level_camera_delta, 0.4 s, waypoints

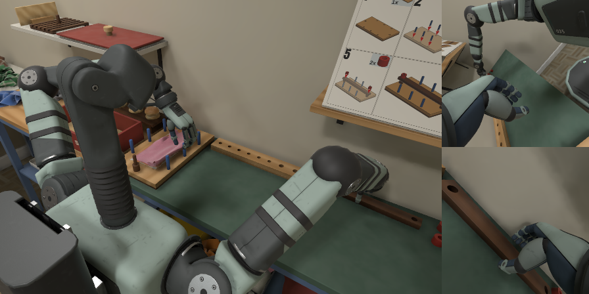R 450 657 676, 5 100 8, 58 -10 81, 48, tips 13 9 105, 17 70 106, 4 69 105, -10 71 102. L -108 499 715, 0 100 -1, -84 0 55, 20, tips 13 -22 105, 17 -56 105, 4 -55 105, -10 -56 102. Base. Camera 694, 1 58 81, 100 -2 0

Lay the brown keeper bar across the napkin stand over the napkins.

R502507505498500501499t500500500i500501500m500500500r500500500 L499500500500500500499t500500500i500500500m500499500r500500500 B500500500
